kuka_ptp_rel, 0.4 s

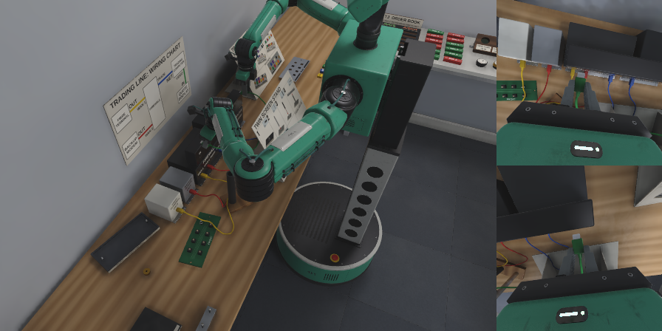R joints 102 19 -108 106 -83 74 -96, 508 -7 218, 1 0 -100, 1 -100 0, 19. L joints 102 76 -109 127 71 -69 55, 506 359 225, 34 -1 -94, -1 -100 1, 19. Torso joints 677. Base. Camera -46 1183 1192, 28 -60 -75, -91 -41 -1

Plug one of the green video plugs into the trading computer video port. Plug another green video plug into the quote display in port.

R: PTP_REL {A1 -6.96, A2 -1.96, A3 -5.57, A4 -1.88, A5 -8.26, A6 -6.34, A7 2.76}
R: GRIP(0.0)
L: PTP_REL {A1 -7.84, A2 -1.11, A3 -3.20, A4 -1.28, A5 -9.31, A6 6.89, A7 3.94}
L: GRIP(0.0)
SET_torso({t1 1.4})
